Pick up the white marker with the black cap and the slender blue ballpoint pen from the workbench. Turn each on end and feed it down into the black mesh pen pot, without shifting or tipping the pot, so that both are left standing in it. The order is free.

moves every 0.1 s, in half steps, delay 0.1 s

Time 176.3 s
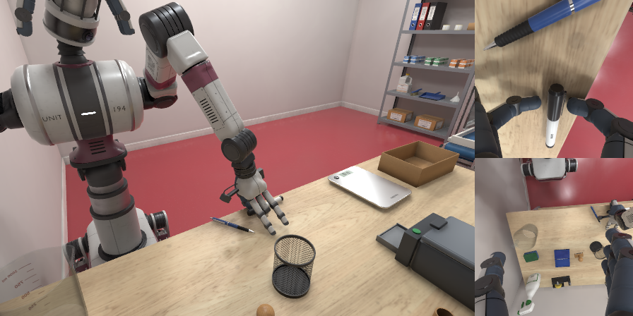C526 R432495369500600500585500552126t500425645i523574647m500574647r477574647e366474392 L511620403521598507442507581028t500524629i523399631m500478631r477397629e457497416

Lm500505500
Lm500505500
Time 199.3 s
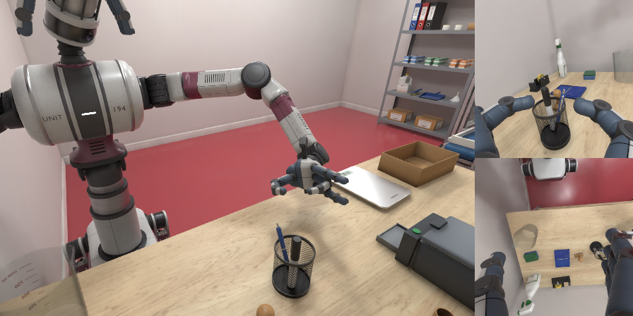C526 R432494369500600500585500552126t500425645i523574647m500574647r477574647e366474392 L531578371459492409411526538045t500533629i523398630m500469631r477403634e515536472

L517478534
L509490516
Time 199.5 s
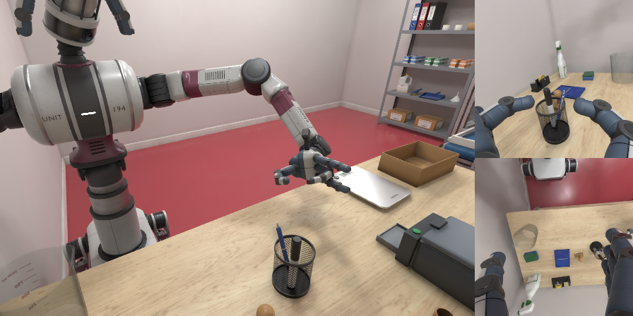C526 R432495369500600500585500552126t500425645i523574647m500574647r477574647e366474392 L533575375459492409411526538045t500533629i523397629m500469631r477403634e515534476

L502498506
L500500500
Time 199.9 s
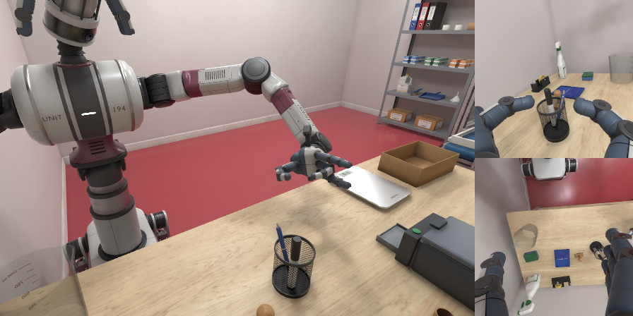C526 R432495369500600500585500552126t500425645i523574647m500574647r477574647e366474392 L534574377458492409411526538045t500533629i523397629m500469631r477403634e515533478

hold
hold
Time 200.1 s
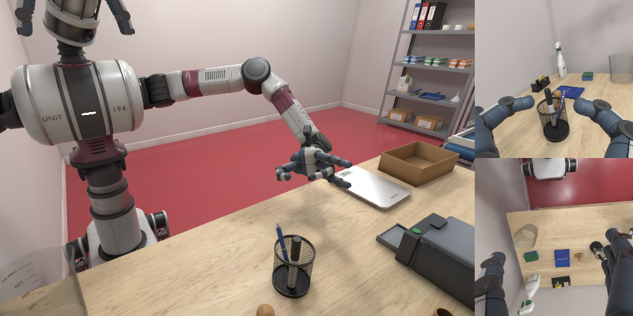C526 R432495369500600500585500552126t500425645i523574647m500574647r477574647e366474392 L534574377458492409411526539045t500533629i523397629m500469631r477403634e515533478

hold
hold
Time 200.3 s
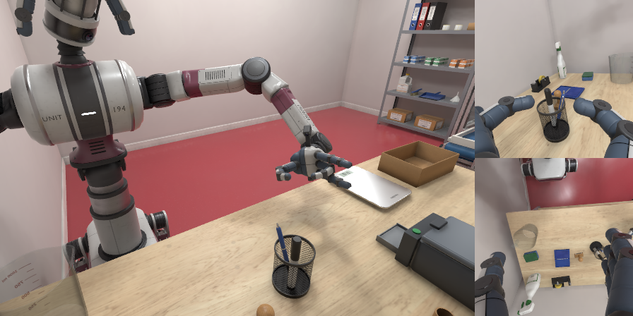C526 R432495369500600500585500552126t500425645i523574647m500574647r477574647e366474392 L534574377458492409411526539045t500533629i523397629m500469631r477403634e515533478

done
